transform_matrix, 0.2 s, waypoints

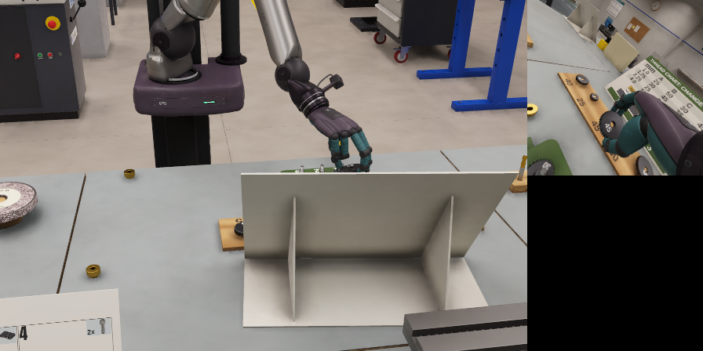R 503 381 101, 25 18 -95, 78 54 31, 52, tips 15 14 124, 24 81 125, 6 81 125, -10 42 56, -22 41 51. Base. Camera 1657 86 699, -88 8 -47, 9 100 0
matrix: -0.569 0.782 0.254 0.503 0.823 0.540 0.179 0.381 0.003 0.311 -0.950 0.101; gripper: 0.052; thumb: 0.015 0.014 0.124; index: 0.024 0.081 0.125; middle: 0.006 0.081 0.125; ring: -0.010 0.042 0.056; little: -0.022 0.041 0.051
base: 0.000 0.000 0.000

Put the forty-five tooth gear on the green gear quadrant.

matrix: -0.565 0.814 0.131 0.439 0.825 0.558 0.087 0.354 -0.002 0.158 -0.987 0.099; gripper: 0.038; thumb: 0.016 0.032 0.121; index: 0.023 0.072 0.125; middle: 0.006 0.072 0.123; little: -0.021 0.041 0.051
